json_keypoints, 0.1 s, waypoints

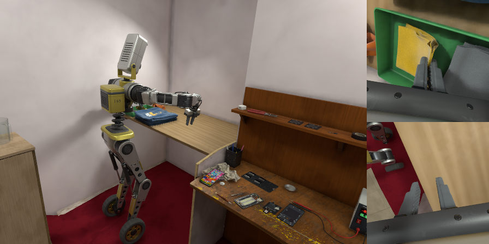R 397 -287 969, 2 26 -97, 100 -6 0, 30. L 448 519 896, 43 5 -90, -90 -9 -43, 4. Base. Camera -630 -1419 1492, 62 72 -32, 77 -63 6
{"right": {"points": [395.3, -317.5, 1085.3, 372.6, -285.1, 969.3, 422.2, -288.1, 969.4]}, "left": {"points": [396.6, 512.9, 1004.0, 437.0, 518.0, 890.5, 458.7, 520.3, 900.9]}, "base": [0.0, 0.0, 0.000]}

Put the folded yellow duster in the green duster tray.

{"right": {"points": [395.7, -317.9, 1085.5, 372.1, -286.0, 969.6, 421.8, -288.4, 969.5]}, "left": {"points": [377.2, 510.3, 984.7, 425.0, 515.9, 874.3, 442.5, 517.8, 883.8]}, "base": [0.3, 0.0, 0.000]}
